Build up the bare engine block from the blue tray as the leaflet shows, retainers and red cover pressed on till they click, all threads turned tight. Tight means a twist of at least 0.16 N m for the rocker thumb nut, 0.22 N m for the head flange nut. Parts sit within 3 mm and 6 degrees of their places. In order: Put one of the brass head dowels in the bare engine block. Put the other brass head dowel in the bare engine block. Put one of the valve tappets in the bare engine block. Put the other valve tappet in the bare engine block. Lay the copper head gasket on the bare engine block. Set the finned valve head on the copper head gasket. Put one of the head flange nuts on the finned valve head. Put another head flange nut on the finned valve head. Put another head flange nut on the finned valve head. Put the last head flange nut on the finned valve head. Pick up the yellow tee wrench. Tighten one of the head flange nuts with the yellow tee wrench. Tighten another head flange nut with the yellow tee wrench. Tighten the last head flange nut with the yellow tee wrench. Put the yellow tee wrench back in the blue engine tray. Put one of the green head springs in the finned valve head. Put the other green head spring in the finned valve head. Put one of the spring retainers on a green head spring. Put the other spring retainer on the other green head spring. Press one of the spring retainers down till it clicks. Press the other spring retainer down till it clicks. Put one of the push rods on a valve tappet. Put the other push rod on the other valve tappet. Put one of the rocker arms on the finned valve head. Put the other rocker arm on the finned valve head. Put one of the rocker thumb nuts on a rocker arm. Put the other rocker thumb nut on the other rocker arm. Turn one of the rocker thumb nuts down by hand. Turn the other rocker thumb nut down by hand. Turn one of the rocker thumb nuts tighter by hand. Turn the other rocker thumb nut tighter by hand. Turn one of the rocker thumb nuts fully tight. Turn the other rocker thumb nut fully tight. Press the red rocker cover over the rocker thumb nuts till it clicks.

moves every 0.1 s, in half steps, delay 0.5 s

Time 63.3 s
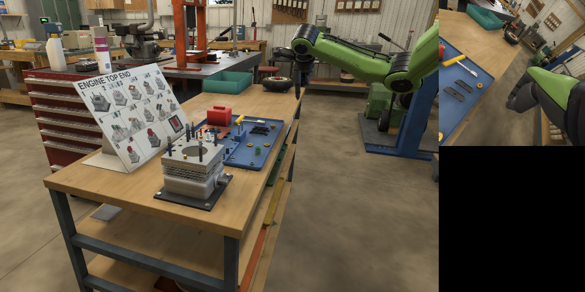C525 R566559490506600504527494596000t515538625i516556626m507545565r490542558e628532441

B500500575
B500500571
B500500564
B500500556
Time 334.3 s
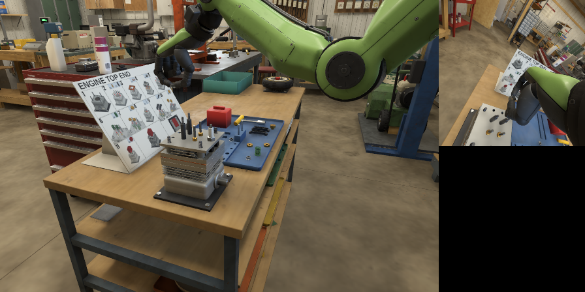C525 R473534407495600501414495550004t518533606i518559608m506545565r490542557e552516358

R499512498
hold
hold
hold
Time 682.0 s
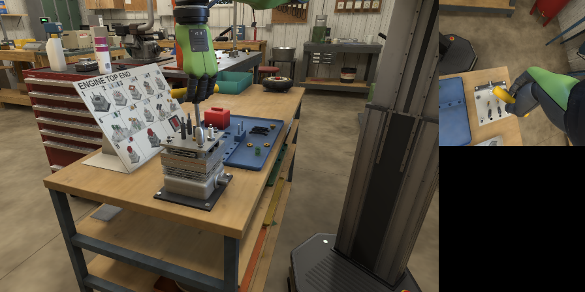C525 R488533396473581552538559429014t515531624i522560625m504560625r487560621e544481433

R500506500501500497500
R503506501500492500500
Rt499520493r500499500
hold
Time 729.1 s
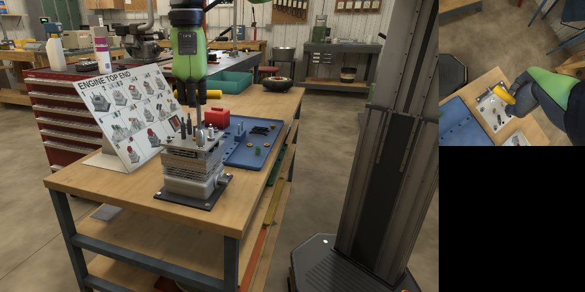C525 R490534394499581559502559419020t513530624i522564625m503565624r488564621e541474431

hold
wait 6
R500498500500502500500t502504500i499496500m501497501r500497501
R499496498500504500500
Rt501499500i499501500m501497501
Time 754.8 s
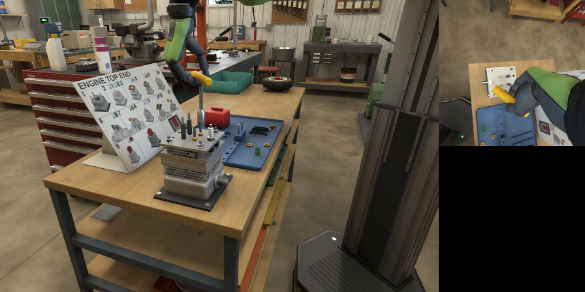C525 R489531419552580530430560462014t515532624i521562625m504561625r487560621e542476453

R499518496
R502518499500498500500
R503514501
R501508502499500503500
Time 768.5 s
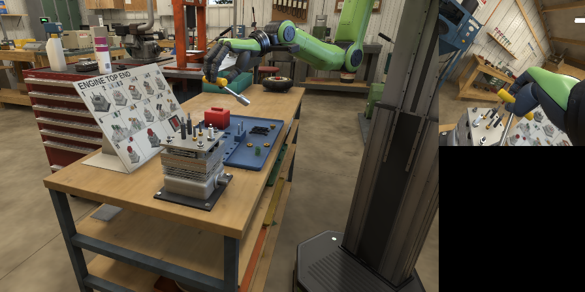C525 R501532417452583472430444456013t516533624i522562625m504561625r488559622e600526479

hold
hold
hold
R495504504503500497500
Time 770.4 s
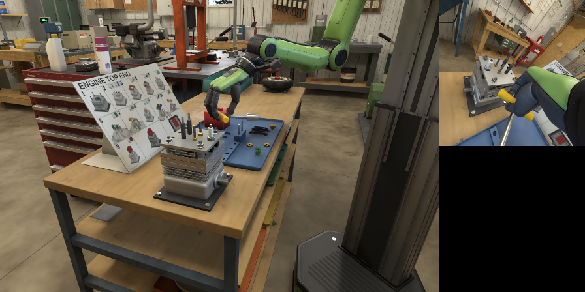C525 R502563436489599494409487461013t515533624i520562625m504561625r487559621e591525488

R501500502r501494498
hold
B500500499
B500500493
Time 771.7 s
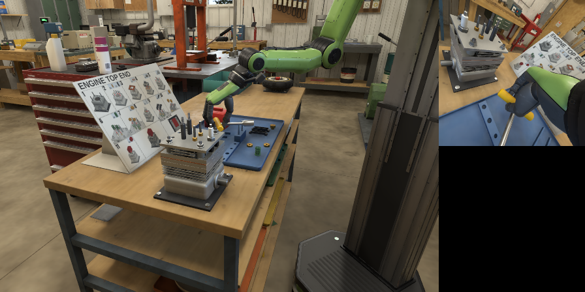C525 R500575458497600500403498476013t515533624i520562625m504561625r487559621e591524496

B500500428
R500498500500500500500 B500500434
B500500443
B500500454
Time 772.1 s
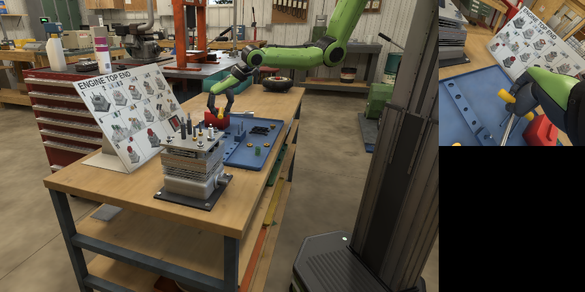C525 R502575489497600501400497497013t515533624i520562625m504561625r487559621e599524507

B500500466
R499498498 B500500479
Rt498527489r501494497
R499498498
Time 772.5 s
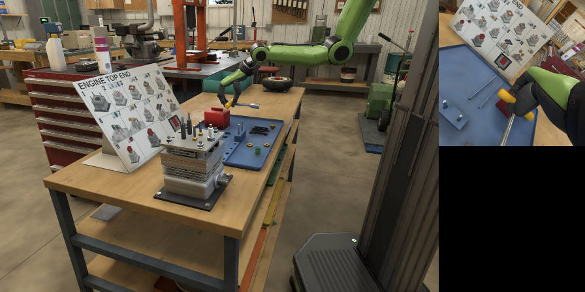C525 R512575522498600501402497521013t515533624i520562625m504561625r487559622e612524518

R499498498
hold
Rt499528488i500485495r501495498
hold
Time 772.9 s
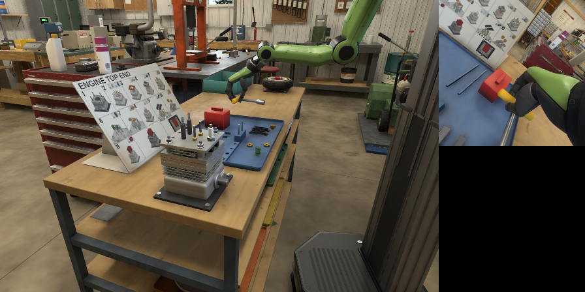C525 R518575534498600501404497529013t515533624i520562625m504561625r487559622e616524521

hold
R503520503
R505540509
R508546512t499527489i500486495r500495498
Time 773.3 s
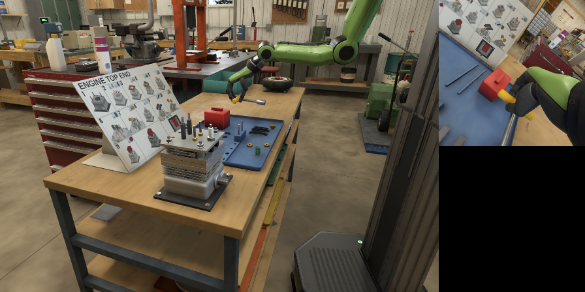C525 R518575533498600501404497529014t514532624i520561625m504561625r488559621e616524520

R507540510
R506524506
hold
hold
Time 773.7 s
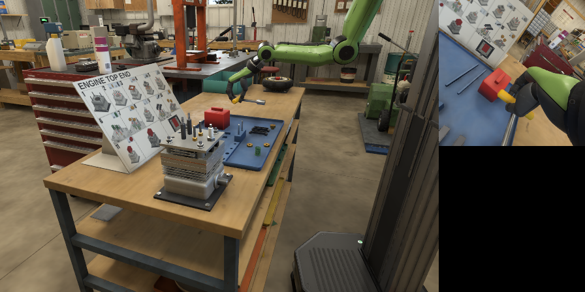C525 R518578534498600501404498529014t514532624i521561625m504561625r488560621e616524521

Rt500526490i499487496m501493497
hold
hold
R498518501t500525490i499488495
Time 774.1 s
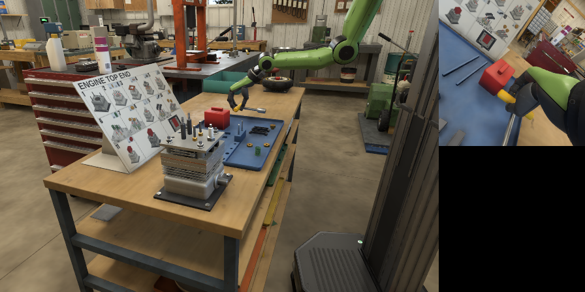C525 R519585536498600502404497529014t514532624i522561625m504561625r488560621e616524521

R497538499t500524490m500494497r500495498
R496550499t500523491i499489496
R496550499500498500500t500525490i499488496
R498540501t501528488i499486495m501493497r501495498
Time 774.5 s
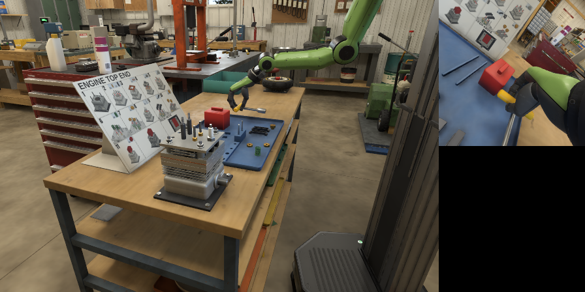C525 R519585536498600502404497529014t514532624i522561625m504561625r488560621e616524521

R500524500m501492497
R500516500t501528488
R500512500
R500508500
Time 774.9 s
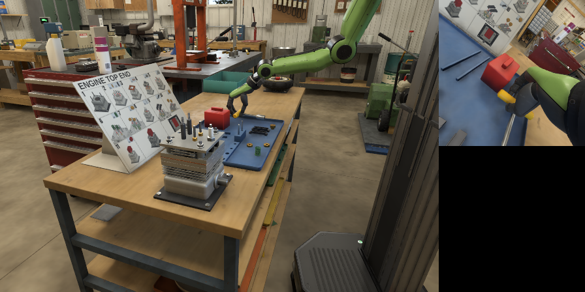C525 R519593536498600501404498529014t514532624i521561625m504561625r487560621e614524520

hold
hold
Rt501521492i499489496m500494497r500496499
Rt500507498i500496499m500498499r500499500
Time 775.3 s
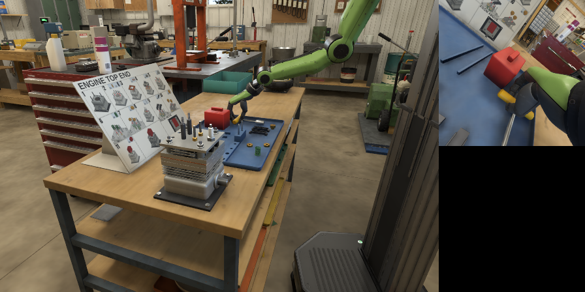C525 R519599536498600501404498528013t514533624i521561625m505561625r488560621e611523520

Rt500499500i500501500m500501500r500501500
Rt500498500i500502500m500502500r500502500
Rt500497500i500503500m500503500r500503500
Rt500496500i500503500m500504500r500504500
Rt500494501i500504500m500504500r500505500
Rt500493501r500504500
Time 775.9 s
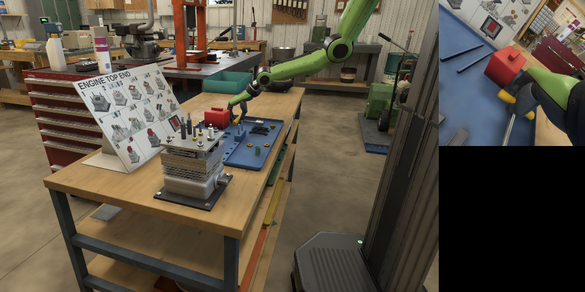C525 R518599536498600501404498528016t514532624i521563626m505562625r488561621e610523520

Rt500493501r500503500
Rt501494501
Rt501495501
Rt501495501
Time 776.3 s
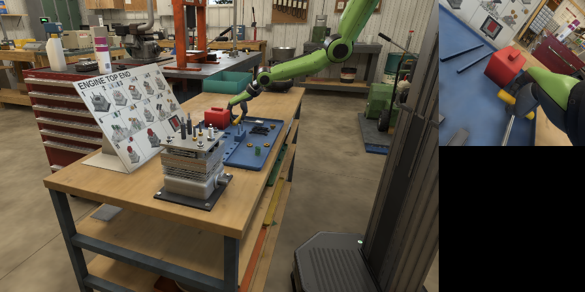C525 R518599536498600501404498528021t514530623i521566626m505566625r488565621e610523520

R502498499
R502480499
R500460500
R498448501t500502500
R500452500500502500500t500503500
R500470500t500503499
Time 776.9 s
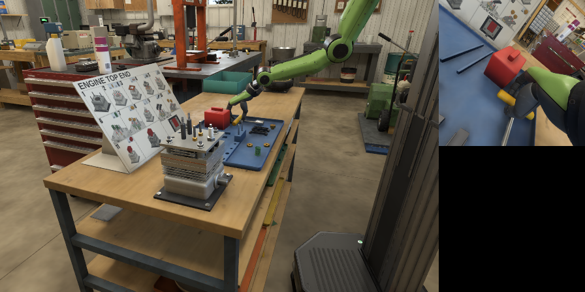C525 R518599536498600501404498528029t515525624i521569626m505568625r488569621e610523520

hold
R500500500
hold
hold
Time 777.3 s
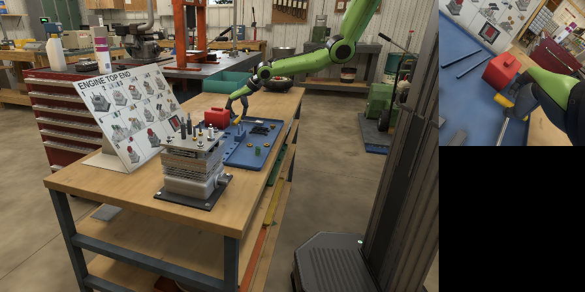C525 R519591536498600501404497528031t515523625i521569626m505568625r488569621e614524520

Ri500502500
Rt499492502i499511502m500492494r500495498
Rt499478502i497524501m500481478r501479485
Rt500469500i495530499m501479463r502474467
Rt500472497i495524496m502488462r502479455
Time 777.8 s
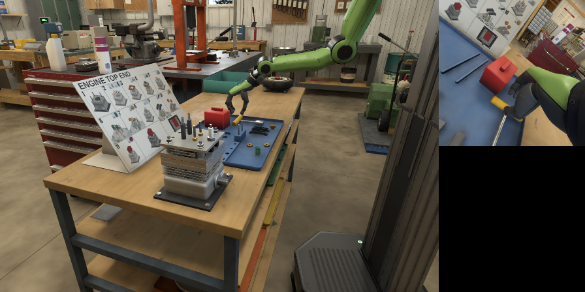C525 R519588536498600501404498529028t516525624i521569626m505568625r488569621e614524521

Rm501495478r501493463
Rt500493498m500497491
Rm500499494r500501493
hold
hold
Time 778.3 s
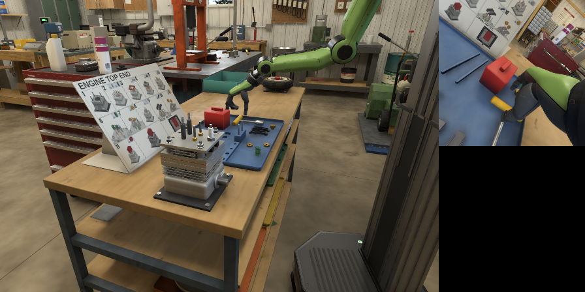C525 R519588536498600501404498529051t515504626i518593627m505548601r489547604e614524521

hold
R500468500
R498438501500502500500
R500428500500504500500
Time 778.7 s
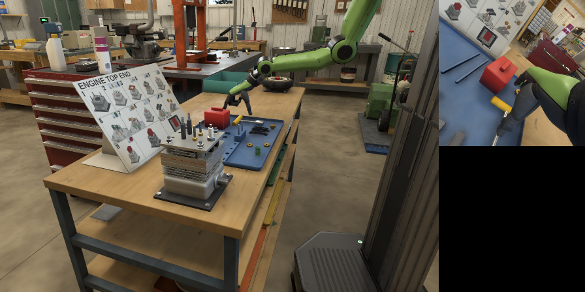C525 R519588536498600501404498529071t515488623i515605624m506543577r490540567e614524521

R501438497
R499462498
R498486501
hold
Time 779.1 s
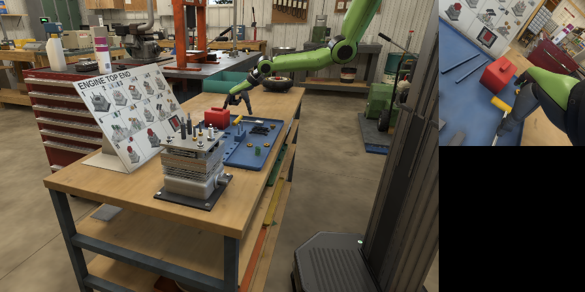C525 R518584536498600502404497529072t515488623i515605624m506544574r490540566e616524521

hold
hold
B500500505
B500500518
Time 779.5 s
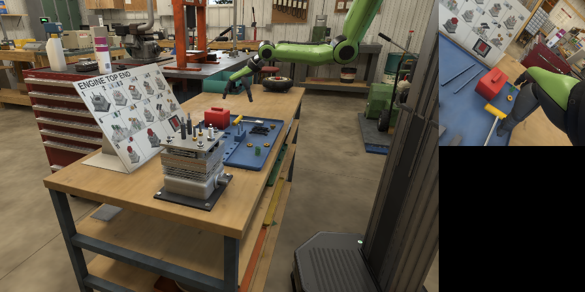C525 R519574536498600502405497531072t515488623i515605623m506544574r490540566e616524522

R499500498 B500500536
R499500496 B500500552
B500500561
R499500496 B500500563
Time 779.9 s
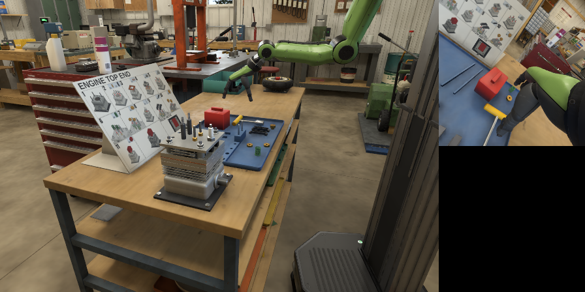C525 R519573536498600502405497531072t515488623i515605623m506544574r490540566e616524522

B500500555
B500500542
R501500504 B500500524
hold
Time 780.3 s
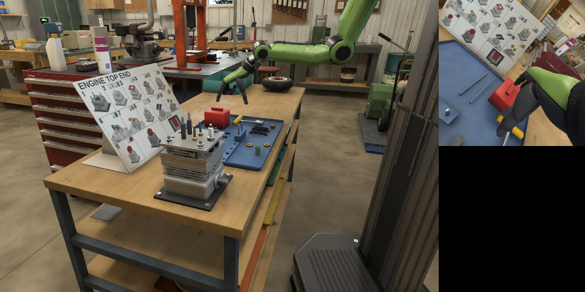C525 R509573517498600501402498517072t515488623i515605623m506544574r490540566e608524517

R501500504
hold
hold
hold
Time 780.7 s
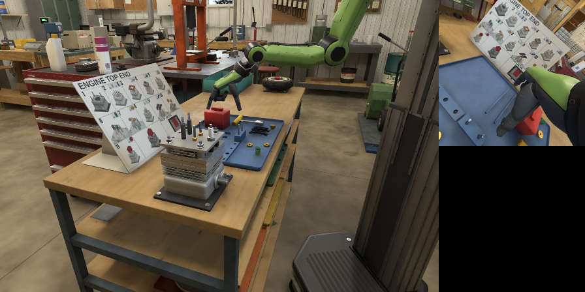C525 R504573498498600501400498504072t515488623i515605623m506544574r490540566e601524511

hold
hold
hold
R493496519504500501500t500505501i500496501
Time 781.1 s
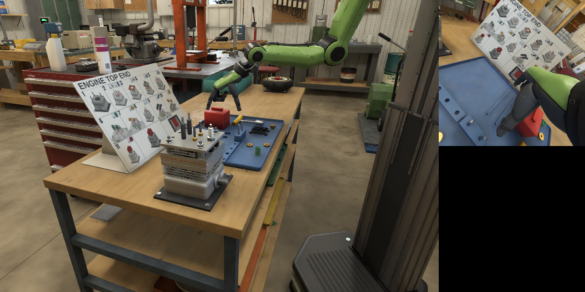C525 R504573499498600501400497504072t515488623i515605623m506544574r490540566e602524511

R485494538508502499500t500515502i500484502
R478500562513502500500t500516501i500483502
R474512582515502501500t500512500i500486500
R473516595517504501500t500510500i500489500
R476514596517504501500t500513500i500489500
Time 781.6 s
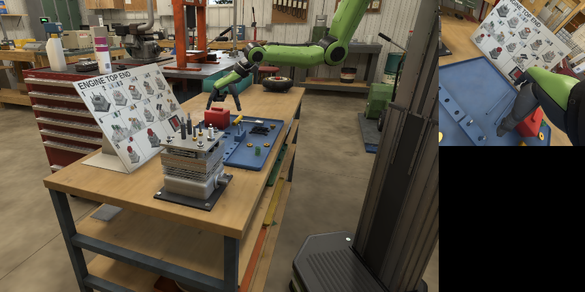C525 R504573499497600501400497505071t515488623i515605624m506544574r490540566e601524512

R479512597517504501500t500513500i500488500
R481508598517504501500t500510500i500488500
R484506600517504501500t500509500i500495500
R485510597515502501500t500499500
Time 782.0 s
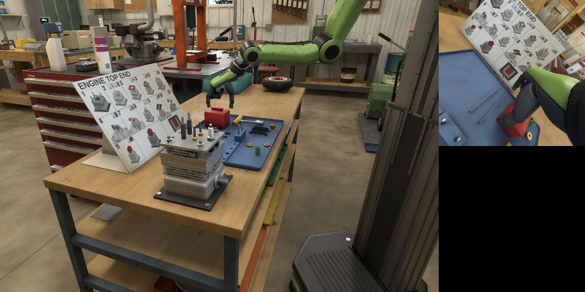C525 R499574511497600510400497505046t515504625i515587626m506544574r490540566e598522517

R489524585513500500500t501509498i501488497m500500499r500500499
R495538569511498501500t500503500i500497500m501500500r500500499
R498544540506496500500t501511498i501491498m500500499
R501542516503496501500t502521494i503482494m500500497r500500497
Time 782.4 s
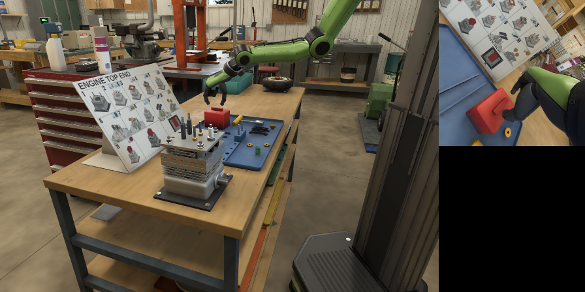C525 R494577535498597523400496508023t515520625i515572626m506543574r490540566e591517527

R503526501t499498501i499504501m500500501r500500501
R502508499500498500500t499491502i498511503
R500498500r500500502
hold
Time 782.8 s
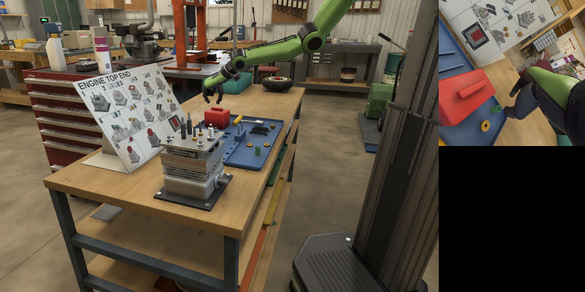C525 R492583551497595531400495507014t515526624i516566625m506543574r490540565e586513530

R500500500500500500500t500498500
R500500500
hold
hold
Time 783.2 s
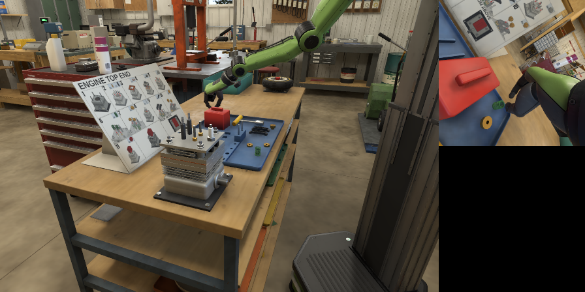C525 R492588552496595531400494505009t515530624i516565625m506543574r490540566e585513529

R502514499500498500500
R504528499
R504532499500496500500
R501528497
R499520498
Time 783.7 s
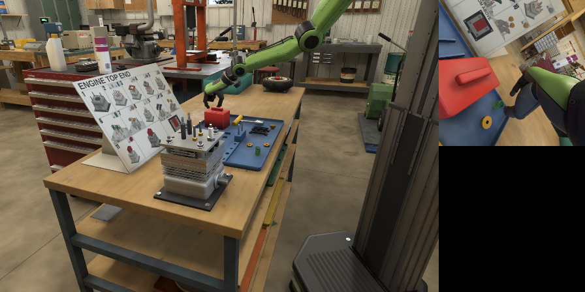C525 R492588552496595531400494505016t515525624i515569626m507543575r490540566e585513529

R502514499
hold
R502504499500500500500
R500500500
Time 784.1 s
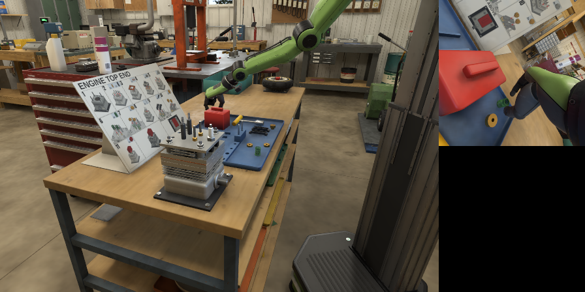C525 R493593552496595531400495503016t515525624i515569626m507543575r490540566e582512528

hold
Rt500504500i500495500
Rt500505500
Ri500494500
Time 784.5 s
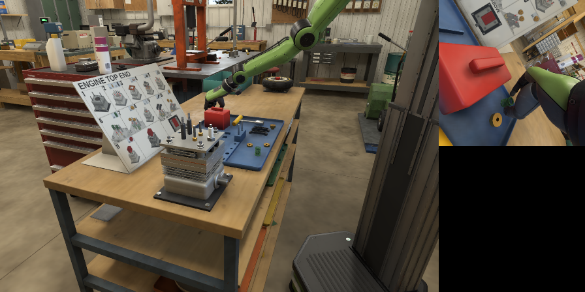C525 R493596552496595531400494503016t515525624i515569626m507543575r490540566e580511526

Rt500504500i500494500
Rt500503500i501494500
Rt500499500i501497499
Rt500503499i501495498m500500499r500500499
Rt501509498i501492497m500500497r500500497
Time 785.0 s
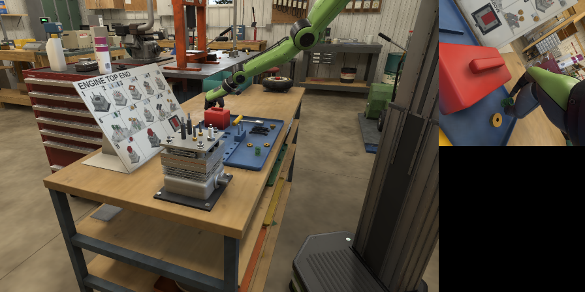C525 R493596552496595531400495503012t515528624i515565626m507543575r490540566e579511526

hold
Rt501509498m500500497r500500497
Rm500500497r500500497
Rm500500497
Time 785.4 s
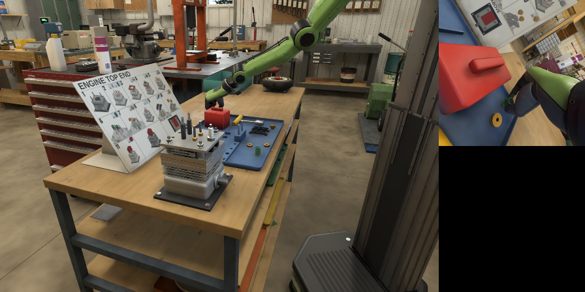C525 R493596552496595531400494503008t515529625i516561626m507543575r490540566e580511526

Rm500500497r500500497
hold
Rm500500497r500501497
hold
